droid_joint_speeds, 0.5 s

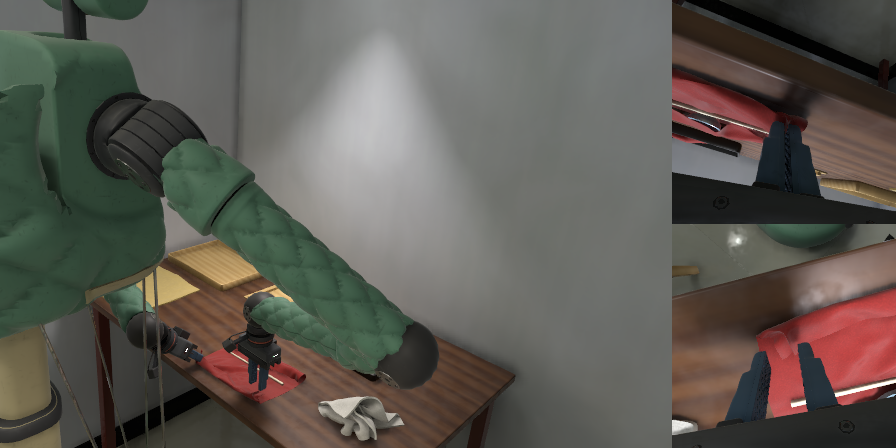R joints 37 51 -93 125 36 -75 81, 389 -175 48, 0 0 -100, -1 100 0, 26. L joints 27 34 -105 120 -29 -92 112, 351 34 32, 73 1 -68, -11 99 -10, 2. Torso joints 936. Base. Camera -443 -1088 957, 71 60 -35, 67 -74 9

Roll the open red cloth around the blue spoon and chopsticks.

[-0.02, -0.02, 0.00, -0.04, -0.02, 0.02, -0.01, 0.76, 0.00, 0.00, 0.00, 0.00, 0.00, 0.00, 0.00, 0.97, 0.000, 0.000, 0.000, 0.000]
